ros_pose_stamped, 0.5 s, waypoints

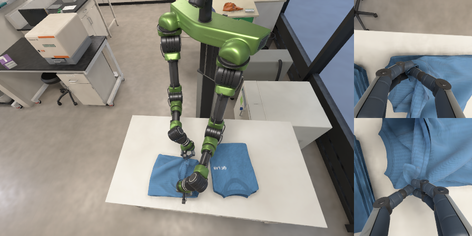R 414 245 912, 20 17 -97, 63 -78 0, 0, tips 0 -7 144, 12 4 146, -12 5 145. L 584 394 912, 8 7 -99, 63 -78 0, 0, tips 0 2 141, 12 -7 147, -12 -12 144. Base. Camera 667 536 1960, -33 -46 -83, -73 67 -8
right_pose: {position: {x: 0.4135, y: 0.2449, z: 0.9118}, orientation: {x: -0.934, y: -0.332, z: -0.123, w: 0.045}}
right_gripper: {position: 0.0000}
right_thumb: {thumb_x: 0.0000, thumb_y: -0.0069, thumb_z: 0.1441}
right_index: {index_x: 0.0115, index_y: 0.0044, index_z: 0.1462}
right_middle: {middle_x: -0.0115, middle_y: 0.0054, middle_z: 0.1453}
left_pose: {position: {x: 0.5840, y: 0.3937, z: 0.9119}, orientation: {x: -0.942, y: -0.333, z: -0.051, w: 0.018}}
left_gripper: {position: 0.0000}
left_thumb: {thumb_x: 0.0000, thumb_y: 0.0015, thumb_z: 0.1414}
left_index: {index_x: 0.0115, index_y: -0.0069, index_z: 0.1466}
left_middle: {middle_x: -0.0115, middle_y: -0.0122, middle_z: 0.1444}
base: {forward: 0.0000, left: 0.0000, turn_left: 0.000}

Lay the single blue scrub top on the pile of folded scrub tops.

right_pose: {position: {x: 0.3809, y: 0.2861, z: 0.8823}, orientation: {x: -0.934, y: -0.346, z: -0.088, w: 0.032}}
right_gripper: {position: 0.0003}
right_thumb: {thumb_x: 0.0000, thumb_y: 0.0206, thumb_z: 0.1264}
right_index: {index_x: 0.0115, index_y: -0.0189, index_z: 0.1327}
right_middle: {middle_x: -0.0115, middle_y: -0.0154, middle_z: 0.1333}
left_pose: {position: {x: 0.5490, y: 0.4325, z: 0.8823}, orientation: {x: -0.944, y: -0.329, z: -0.017, w: 0.004}}
left_gripper: {position: 0.0005}
left_thumb: {thumb_x: 0.0000, thumb_y: -0.0200, thumb_z: 0.1271}
left_index: {index_x: 0.0115, index_y: 0.0175, index_z: 0.1327}
left_middle: {middle_x: -0.0115, middle_y: 0.0065, middle_z: 0.1355}
base: {forward: 0.0000, left: 0.0001, turn_left: 0.000}
